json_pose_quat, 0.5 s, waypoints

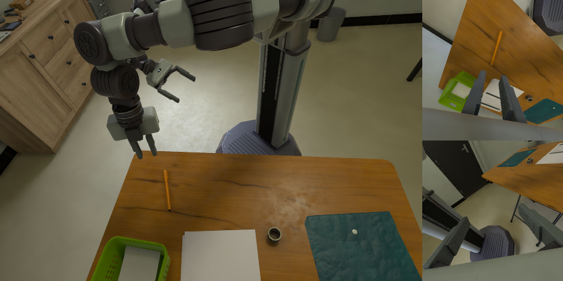R 352 -84 889, -37 86 -36, 93 33 -15, 104. L 614 149 953, 11 12 -99, -91 42 -5, 28. Camera 640 561 1450, -30 -53 -79, -78 61 -12
{"right": {"position": [0.352, -0.084, 0.889], "rotation": [0.495, -0.509, -0.649, -0.273], "gripper": 0.104}, "left": {"position": [0.614, 0.149, 0.953], "rotation": [0.081, -0.537, 0.839, 0.022], "gripper": 0.028}}

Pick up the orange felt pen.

{"right": {"position": [0.351, -0.084, 0.762], "rotation": [0.494, -0.509, -0.650, -0.273]}, "left": {"position": [0.614, 0.148, 0.827]}}
